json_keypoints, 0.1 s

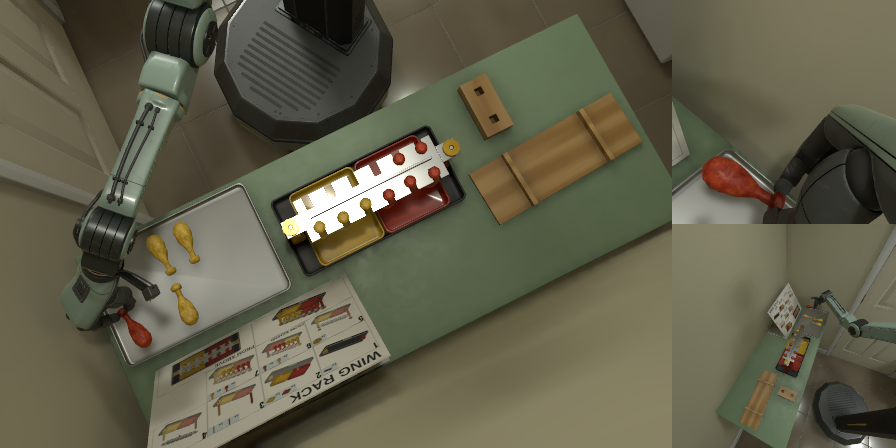R 828 205 918, 6 16 -99, 95 -30 1, 5, tips 19 38 148, 21 71 150, 8 54 76, -13 52 68. Base. Camera 564 535 2028, -9 -8 -99, -56 83 -1
{"arm": {"points": [819.9, 186.1, 1036.6, 815.7, 208.7, 918.2, 839.6, 201.1, 918.5], "thumb": [19.3, 38.2, 148.3], "index": [21.3, 71.3, 149.9], "middle": [8.5, 53.6, 75.9], "ring": [-13.3, 52.0, 67.7]}, "base": [0.0, 0.0, 0.000]}

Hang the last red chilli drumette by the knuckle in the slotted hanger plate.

{"arm": {"points": [794.3, 196.1, 1049.3, 796.9, 221.3, 931.6, 816.7, 219.0, 933.2], "thumb": [21.6, 55.9, 143.2], "index": [24.2, 53.4, 143.6], "middle": [8.4, 53.6, 75.8], "ring": [-13.3, 52.1, 67.7]}}
